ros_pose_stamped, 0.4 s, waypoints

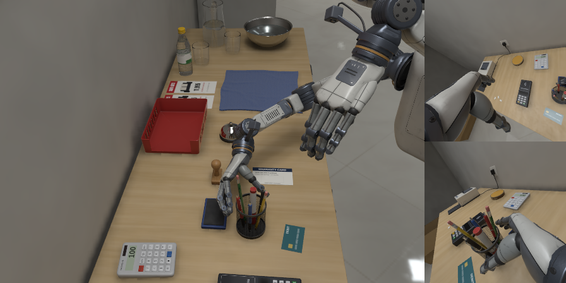R 526 -243 83, 16 84 -52, 98 -20 -1, 96, tips 15 -12 123, 20 104 125, 4 106 125, -13 107 122, -28 105 102. L 531 -22 447, 0 0 -100, -100 0 0, 96, tips 15 12 123, 21 -106 124, 4 -106 125, -13 -107 122, -28 -104 102. Camera 1027 299 888, -46 -63 -63, -78 63 -5
right_pose: {position: {x: 0.5258, y: -0.2428, z: 0.0833}, orientation: {x: -0.675, y: -0.551, z: -0.377, w: 0.314}}
right_gripper: {position: 0.0960}
right_thumb: {thumb_x: 0.0146, thumb_y: -0.0123, thumb_z: 0.1230}
right_index: {index_x: 0.0205, index_y: 0.1037, index_z: 0.1249}
right_middle: {middle_x: 0.0035, middle_y: 0.1063, middle_z: 0.1255}
right_ring: {ring_x: -0.0128, ring_y: 0.1066, ring_z: 0.1217}
right_little: {little_x: -0.0283, little_y: 0.1047, little_z: 0.1021}
left_pose: {position: {x: 0.5312, y: -0.0220, z: 0.4475}, orientation: {x: 0.707, y: -0.707, z: 0.000, w: 0.000}}
left_gripper: {position: 0.0960}
left_thumb: {thumb_x: 0.0150, thumb_y: 0.0120, thumb_z: 0.1231}
left_index: {index_x: 0.0211, index_y: -0.1056, index_z: 0.1242}
left_middle: {middle_x: 0.0040, middle_y: -0.1062, middle_z: 0.1253}
left_ring: {ring_x: -0.0125, ring_y: -0.1069, ring_z: 0.1215}
left_little: {little_x: -0.0281, little_y: -0.1044, little_z: 0.1022}

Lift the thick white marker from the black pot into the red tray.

right_pose: {position: {x: 0.5132, y: -0.3042, z: 0.1148}, orientation: {x: -0.671, y: -0.554, z: -0.380, w: 0.315}}
right_thumb: {thumb_x: 0.0147, thumb_y: -0.0124, thumb_z: 0.1231}
right_index: {index_x: 0.0205, index_y: 0.1050, index_z: 0.1246}
right_middle: {middle_x: 0.0036, middle_y: 0.1065, middle_z: 0.1255}
right_little: {little_x: -0.0284, little_y: 0.1049, little_z: 0.1022}
left_pose: {position: {x: 0.5310, y: -0.0221, z: 0.4476}, orientation: {x: 0.707, y: -0.707, z: 0.000, w: 0.000}}
